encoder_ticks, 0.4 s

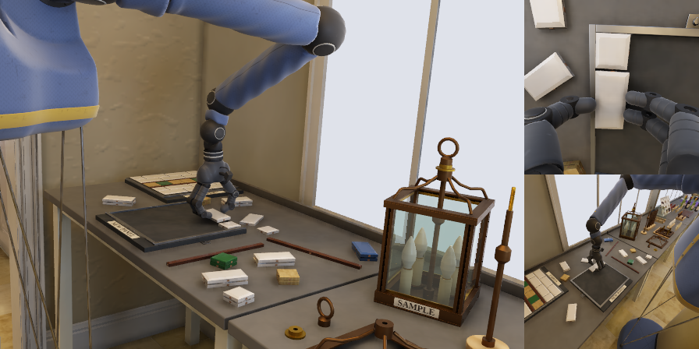R joints 82 34 -119 109 -60 -21 2, 632 -162 34, 7 -2 -100, -94 32 -7, 42, tips 0 -35 159, 15 30 160, -15 30 160. Torso joints 864. Base. Camera -726 -1179 553, 83 52 -22, 54 -84 6
2983,2431,693,3289,1364,1808,2067,42,0,-35,159,15,30,160,-15,30,160,864,0,0,2048

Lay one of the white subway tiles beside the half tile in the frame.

2975,2429,692,3282,1370,1802,2062,27,0,-28,156,15,25,159,-15,24,158,865,0,0,2048
